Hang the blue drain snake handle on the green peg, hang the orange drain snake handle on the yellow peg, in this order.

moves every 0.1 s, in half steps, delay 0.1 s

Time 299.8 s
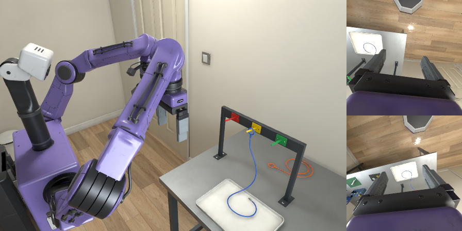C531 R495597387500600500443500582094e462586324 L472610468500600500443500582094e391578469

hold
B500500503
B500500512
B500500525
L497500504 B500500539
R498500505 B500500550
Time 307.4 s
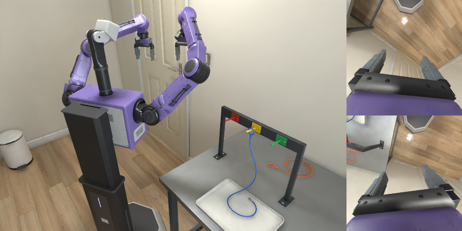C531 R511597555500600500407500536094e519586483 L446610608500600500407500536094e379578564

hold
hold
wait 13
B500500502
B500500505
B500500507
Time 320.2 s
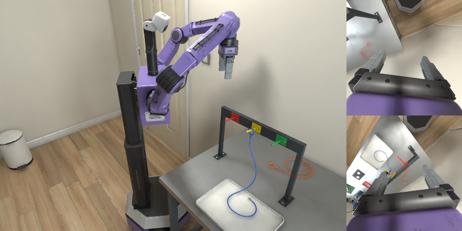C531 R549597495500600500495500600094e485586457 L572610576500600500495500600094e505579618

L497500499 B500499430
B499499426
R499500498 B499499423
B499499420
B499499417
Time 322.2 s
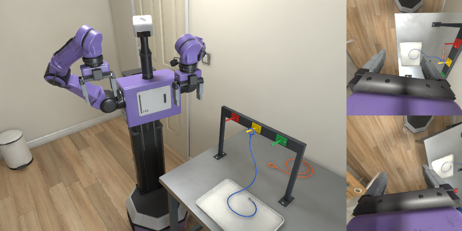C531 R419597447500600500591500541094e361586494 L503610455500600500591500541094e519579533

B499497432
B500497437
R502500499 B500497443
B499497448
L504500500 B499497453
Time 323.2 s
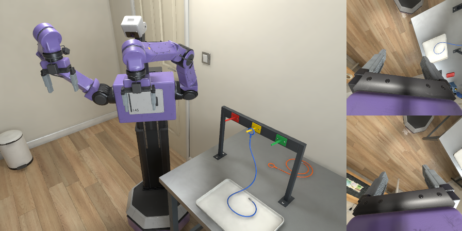C531 R379597466500600500600500505094e342586529 L460610444500600500600500505094e503579511

B501497488
L504500500 B500497494
hold
R503498501
hold
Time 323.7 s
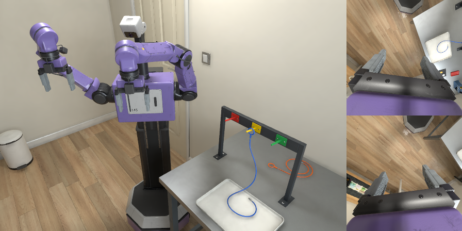C531 R376598468500600500600500502094e341586531 L457610444500600500600500502094e502578511

hold
hold
hold
hold
B500500500
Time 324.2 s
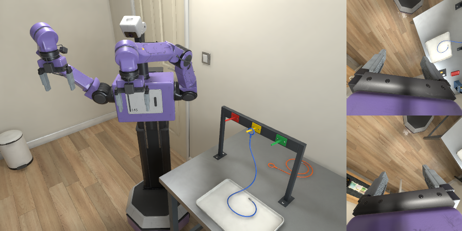C531 R376597469500600500600500502094e342586532 L457610444500600500600500502094e502578510

L507506496501494497500
L525520487501482493500
L550538475500464487500
L582558463500444478500
L616574454498426470500
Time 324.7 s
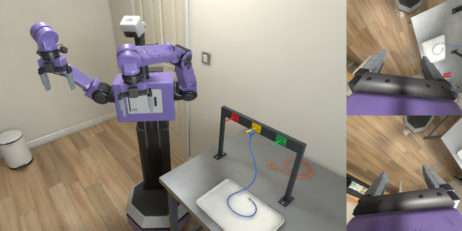C531 R376597469500600500600500502094e341586532 L464616440507600501598493521094e503579510

L650584455497410463500
L681588464492398457500
L709584479488388450500
L730574497483384446500
L742560520480382443500
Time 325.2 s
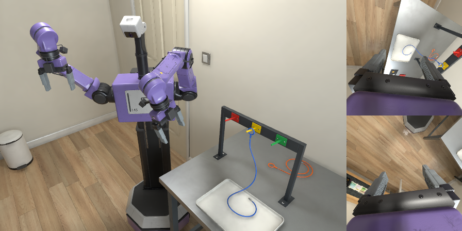C531 R376597469500600500600500502094e342586532 L499633433532594511556472578094e504579509

L743544545477386442500
L731528566475392443500e507498501
L710512582476404445500e507498501
L680500588478416448500e506498504
L646492585482432455500e504498503
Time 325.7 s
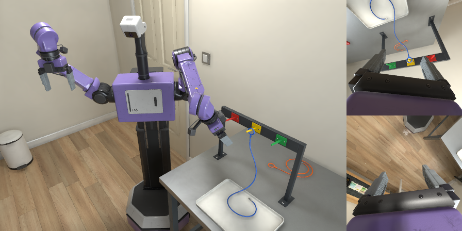C531 R376597469500600500600500502094e341586532 L554642448552578535461484591094e505580508

L609490572486446464500e501498502
L572490553491464473500e498498501
L538494530495480485500
hold
hold
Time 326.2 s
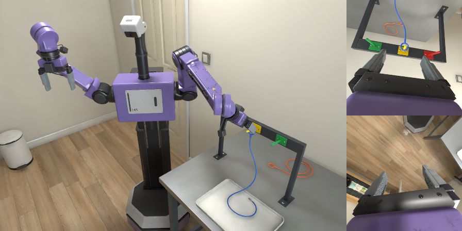C531 R376597469500600500600500502094e341586532 L570640459554571545437500577094e506579508

hold
L508510507500500500489
L519522515500498500470
L532538528500496500500
L542550535502494499496
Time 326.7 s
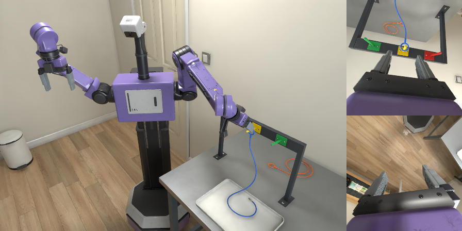C531 R376597469500600500600500502094e341586532 L572643461554571545436500577064e507579508

L548558541
L548560541500496500500
L541554537e525500501
L533544530e522500500
L523530522e516500501
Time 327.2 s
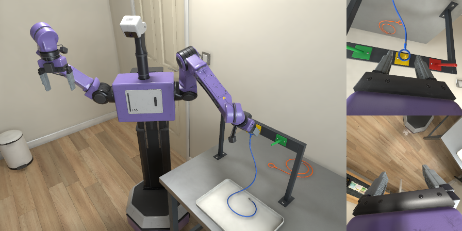C531 R376597469500600500600500502094e341586532 L581655469553571547433500575060e511580507

L514520515e509500500
L508510507
hold
hold
L500500500500500500462
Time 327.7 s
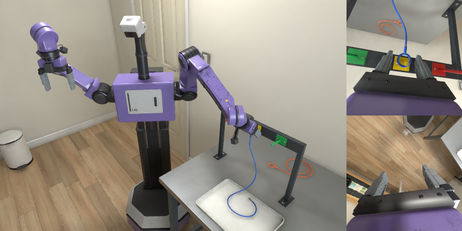C531 R376597469500600500600500502094e342586532 L584658472553571547434500575060e513580507

hold
hold
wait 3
L493490495
L483480484
L467476470500502500500
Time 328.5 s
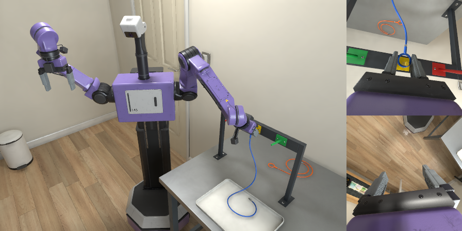C531 R376597469500600500600500502094e342586532 L583658471553571547434500575035e512580507

L452482459500504500500
L443488450500506500500
L449490443
L481492427500504500500e509530464
L518494412e537546445
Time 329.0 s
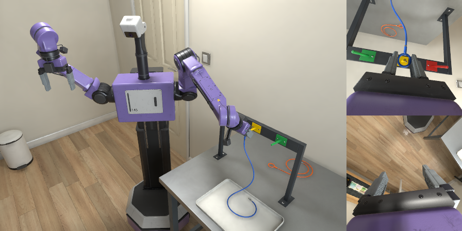C531 R376597469500600500600500502094e342586532 L574654462554571545436500577035e508582505

L556498402e560564433
L575502401e570578431
L583504415
L582504436
L568504470
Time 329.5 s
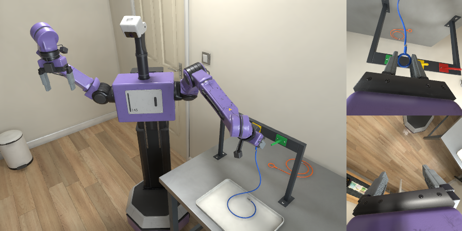C531 R376597468500600500600500502094e341586532 L586654440554571546436499577035e523600489

L551504499
L530502510
hold
hold
hold
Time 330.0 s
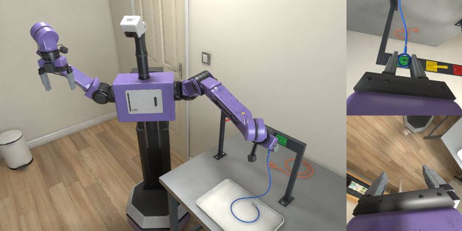C531 R376597469500600500600500502094e341586532 L594654439555571545437500577035e527602488

hold
hold
hold
hold
hold
L511502508
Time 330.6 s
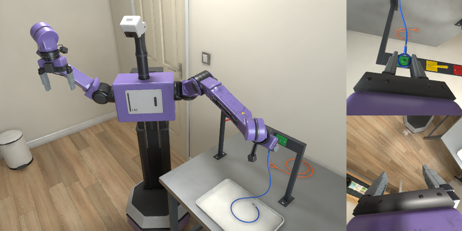C531 R376597469500600500600500502094e341586532 L594654439555571545437500577035e527602488

L521504519
L532506528
L537506533
L540506534
L538508530
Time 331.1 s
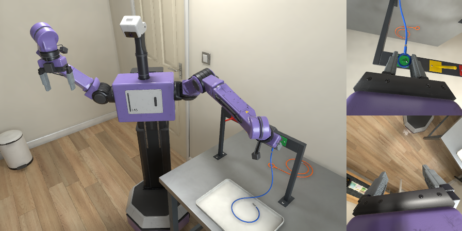C531 R376597469500600500600500502094e341586532 L601655445555571545437500577035e529600491

L531512525
L522516516
L512512510
hold
hold
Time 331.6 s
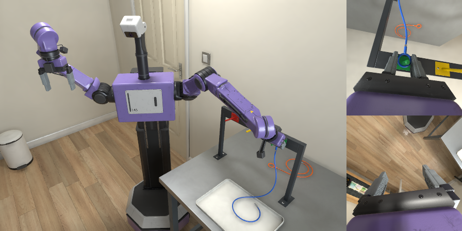C531 R376597469500600500600500502094e341586532 L605658448555571545437500577035e530599492

hold
L499500498500500500525
L500500500
L500500500
hold
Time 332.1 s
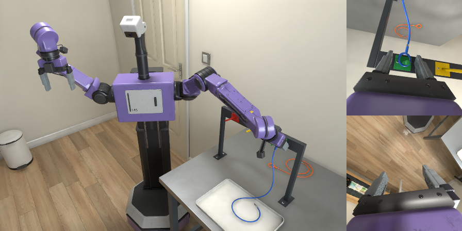C531 R376597469500600500600500502094e341586532 L605658448555571545437500577060e530599492

L497496499
L489486492
L477470482
L462446470498502501500
L451426466497504504500
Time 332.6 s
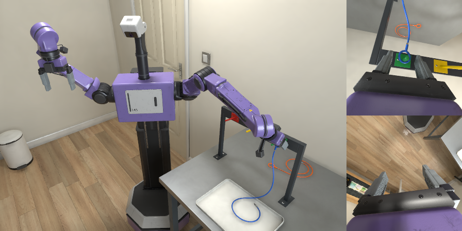C531 R376597469500600500600500502094e341586532 L603655446555571545437500577060e530599492

L463412485491510513500e498460528
L485408510487516522500e516438557
L514418540481520530500
L531434556481524532500
L542452569483526533500
